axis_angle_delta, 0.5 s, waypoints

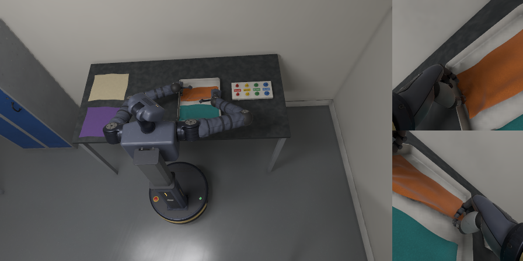R 537 -350 27, 24 0 -97, 97 -1 24, 0, tips 15 41 123, 17 54 123, 6 45 63, -11 43 56, -22 42 51. L 591 -105 44, 0 0 -100, -100 1 0, 23, tips 15 -20 125, 15 -73 125, 7 -44 74, -10 -41 66, -21 -39 60. Base. Camera -626 -380 1734, 46 9 -88, 1 -100 -9

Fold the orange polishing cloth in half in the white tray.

right position: 0.1 0.0 0.0; thumb: 0.2 1.6 -0.7; index: 0.2 -1.5 -0.7; middle: 0.0 0.0 0.0; ring: 0.1 -0.1 0.0; little: 0.1 -0.1 0.1
left position: 0.8 -0.4 -1.2; rotation: 0.03 0.44 0.90 3.9; gripper: 4.2; thumb: 0.0 1.3 0.0; index: 0.0 -1.3 0.0; middle: 0.0 0.0 -0.1; ring: 0.0 0.0 0.0; little: 0.0 0.0 0.0
base: 0.0 0.0 0.0
